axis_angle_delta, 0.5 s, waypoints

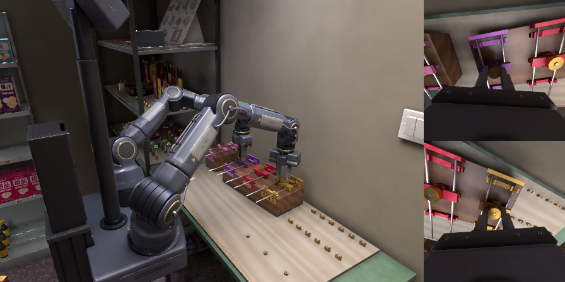R 614 -117 937, 0 -1 -100, 49 -87 0, 28. L 590 135 936, 0 0 -100, -16 -99 0, 27. Base. Camera -138 -882 1522, 45 81 -37, 87 -50 -2

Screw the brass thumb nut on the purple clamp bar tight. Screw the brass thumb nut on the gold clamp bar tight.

right position: -0.1 0.0 0.1; rotation: 0.00 0.01 -1.00 8.8; gripper: 4.3
left position: -0.1 0.0 0.0; rotation: 0.05 0.04 -1.00 8.2; gripper: 3.8
base: 0.0 0.0 0.0
